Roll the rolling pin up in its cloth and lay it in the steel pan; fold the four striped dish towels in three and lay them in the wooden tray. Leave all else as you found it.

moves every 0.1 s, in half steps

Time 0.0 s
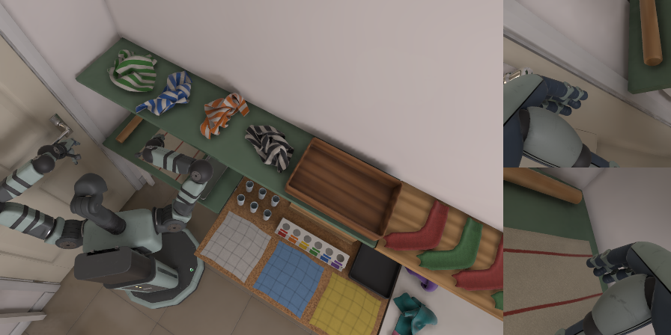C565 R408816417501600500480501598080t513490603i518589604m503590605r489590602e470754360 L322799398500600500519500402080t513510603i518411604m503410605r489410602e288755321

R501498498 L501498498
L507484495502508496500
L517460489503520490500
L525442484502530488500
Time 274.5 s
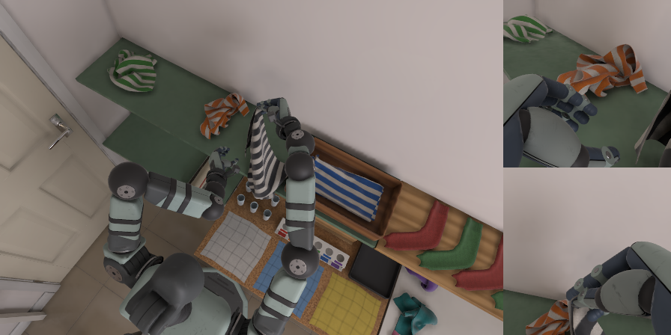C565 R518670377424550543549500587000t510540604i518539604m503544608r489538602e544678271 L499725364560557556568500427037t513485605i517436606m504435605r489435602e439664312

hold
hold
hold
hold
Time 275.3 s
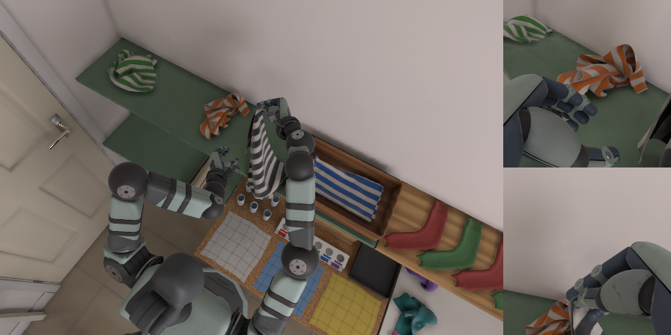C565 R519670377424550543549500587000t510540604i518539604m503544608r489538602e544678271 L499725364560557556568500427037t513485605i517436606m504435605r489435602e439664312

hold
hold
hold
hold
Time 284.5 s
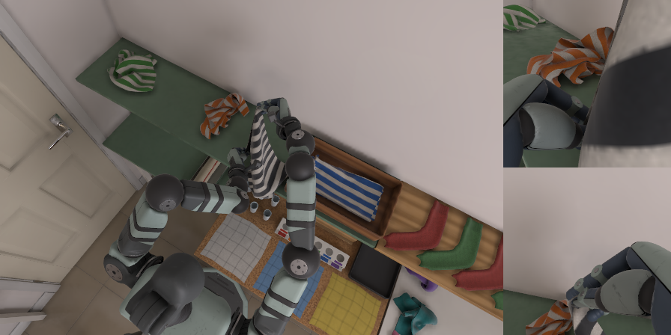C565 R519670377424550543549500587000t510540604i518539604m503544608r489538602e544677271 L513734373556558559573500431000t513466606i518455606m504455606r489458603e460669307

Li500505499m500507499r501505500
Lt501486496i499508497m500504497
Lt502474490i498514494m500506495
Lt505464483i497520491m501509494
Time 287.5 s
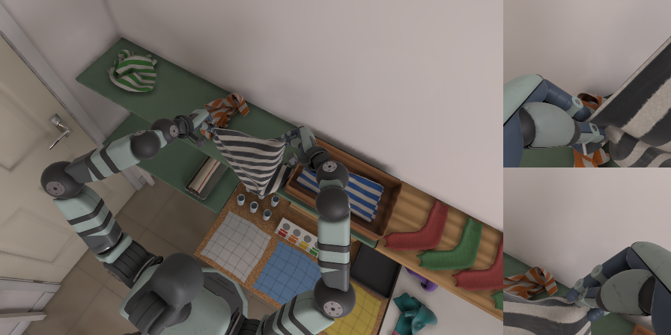C565 R534669348438572531531487594000t509541604i518539604m503544608r489538602e561673251 L484695372541591505473518405000t511463605i518456606m504456606r490462602e398670314

R514500465498494487500 L492456485506526519500e515494501
R513500464498494487500 L499458481508526518500e517494502
R510500465499494488500 L503458477510528515500e519492503
R508500464499494488500 L507460474510528515500e521492500
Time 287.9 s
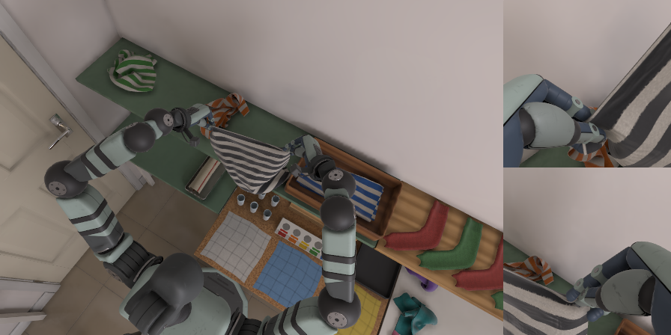C565 R537669341443577528526485595000t509542604i518539604m503544608r489538602e563672246 L483686368531595504453519414000t511463605i518456606m504456606r490462602e401668314

R508500464498496487500 L507458474510528515500e522486493
R508500464499496486500 L505458473510528515500e523482487
R507500465499494486500 L505458473511528513500
R507500465499494488500 L505460473511526513500
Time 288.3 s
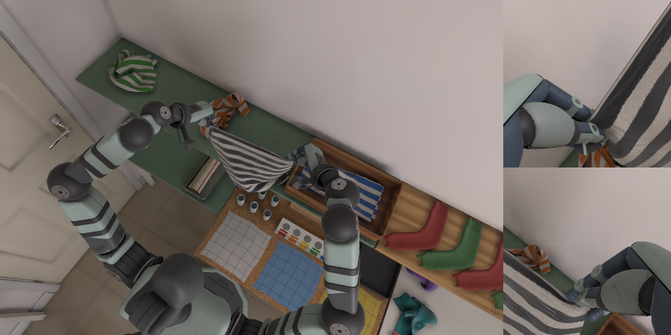C565 R539669334450583525520484597000t509542604i518539604m503545608r489538602e564670242 L485678363523597506435520427000t511463605i518457606m504456606r490462602e405665311

R507500465499496488500 L507460474510526515500
R510502465498496487500 L507458474510528515500
R511500467499496488500 L506462476509526512500
R505500478499496493500 L501476485505516507500
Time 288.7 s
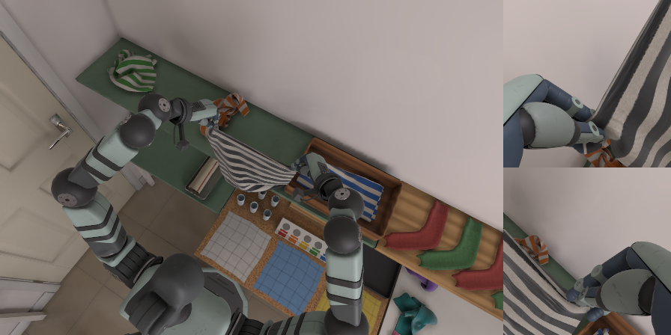C565 R541670327455587523516482597000t510542604i518539604m503545608r489538602e564669237 L486670358515598510420518442000t511463605i518457606m504456606r490462602e412660306

Rt507529484 L497490494
L494498499500500500500
hold
L495502502
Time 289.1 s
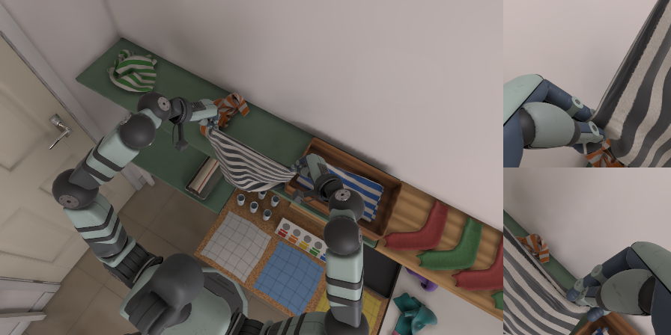C565 R541670327456587522515483597000t510543603i518539604m503545608r489538602e564669236 L486669358514599510420517443000t511463605i518457606m504456606r490462602e413659305

hold
hold
hold
hold
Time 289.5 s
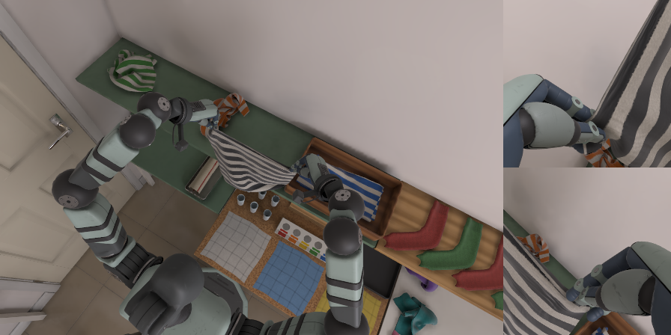C565 R541670327456587522515483597000t510543603i518539604m503545608r489538602e564669236 L486670358514598510420517443000t511463605i518457606m504456606r490462602e413659305

hold
hold
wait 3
L496498498
R500492496501498498500 L496492498501500498500
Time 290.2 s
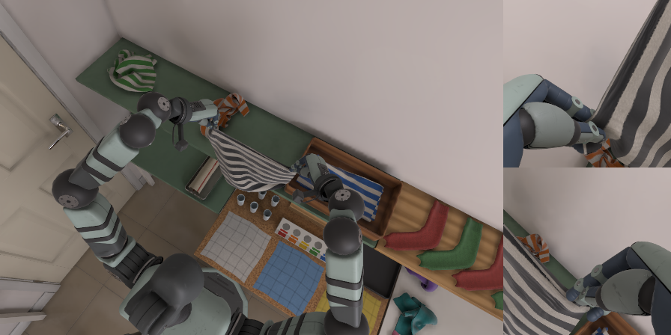C565 R541670327456587522515483597000t510543603i518539604m503545608r489538602e564669236 L486669358514598510420517443000t511463605i518457606m504456606r490462602e413659305

R498484495502496496500 L497486496501502498500
R497480494503494495500 L496484495501502498500
R497480494501494494500 L494482494502502496500
R497480494501494494500 L497482494500504496500
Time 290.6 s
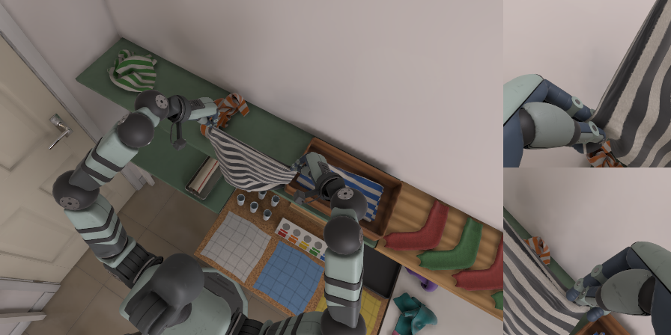C565 R541667326458588522511481598000t510543603i518539604m503545608r489538602e561667237 L486666357515598511419519445000t511463605i518457606m504456606r490462602e414659303

R496480495503494495500 L497482494
R496480495503494495500 L496482495501502498500
R497482494503494495500 L497482494501502498500
L497488496501502498500
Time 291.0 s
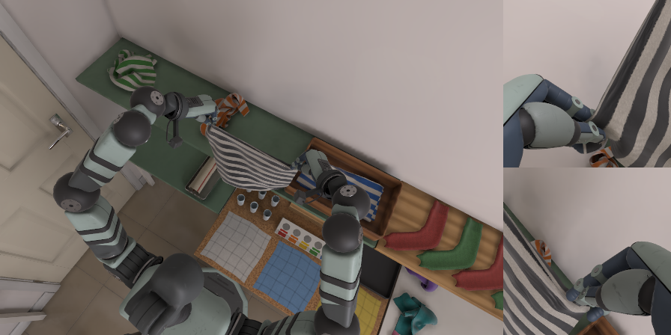C565 R540663326460589521506480598000t510543603i518539604m503545608r489538602e557664237 L486663356517598511418520447000t510463605i518457606m504456606r490462602e415658302

hold
R499498497
hold
hold
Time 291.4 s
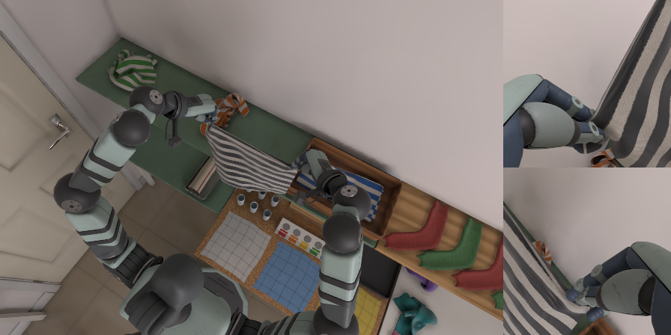C565 R540662325460589521505479598000t510543603i518539604m503545608r489538602e557664237 L486662356517598511418521447000t510463605i518457606m504456606r490462602e415658302

hold
hold
hold
hold
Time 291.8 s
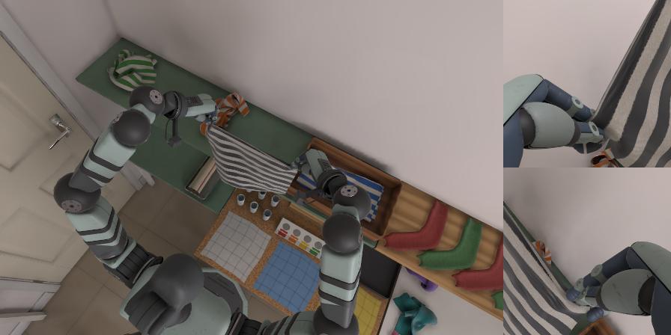C565 R540662325460589521505479598000t510543603i518539604m503545608r489538602e557664237 L486662356517598511418521447000t510463605i518457606m504456606r490462602e415658302

hold
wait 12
B500494500
B500484500
L503500495 B501472501
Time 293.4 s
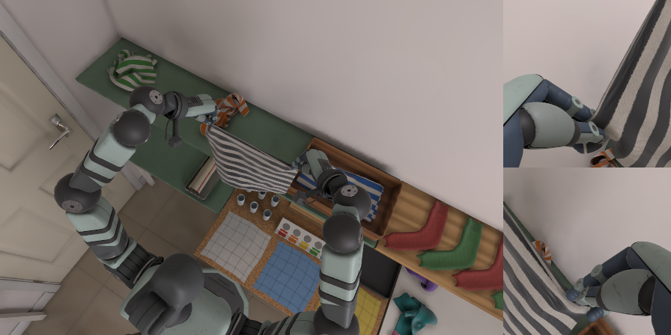C565 R541662325461590521505479598000t510543603i518539605m503545608r489538602e560664236 L486662356518598511418521447000t510463605i518457606m504456606r490462602e418658301

B501462500
B501454500
B501447500
B501443501
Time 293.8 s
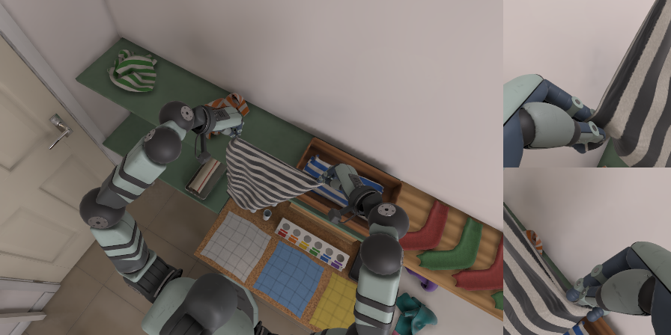C565 R559662315460589521505479598000t510543603i518539604m503545608r489538602e576664227 L505662346517598511418520447000t510463605i518457606m504456606r490462602e434658292

B501439500
B502439500
B502440500
R501500498 B502444501
